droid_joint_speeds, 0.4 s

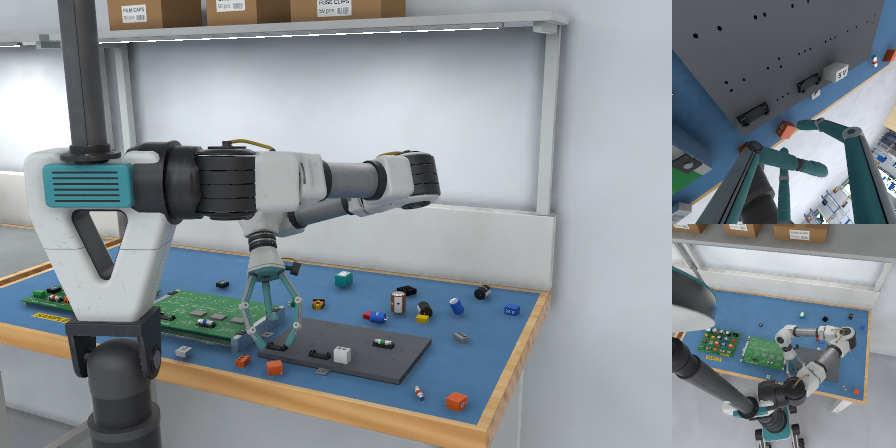R joints 84 56 -108 119 -78 98 46, 209 -237 43, -59 -19 -79, -75 -24 62, 61, tips 0 53 154, 25 14 200, -25 15 199. Torso joints 373. Base. Camera -1000 -470 599, 97 8 -25, 8 -100 -2

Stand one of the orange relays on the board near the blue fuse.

[-0.11, 0.00, -0.05, 0.05, -0.11, -0.10, 0.05, 0.65, 0.000, 0.000, 0.000, 0.000, 0.000, 0.000, 0.000, 0.000, 0.000, 0.000, 0.000, 0.000, 0.000]
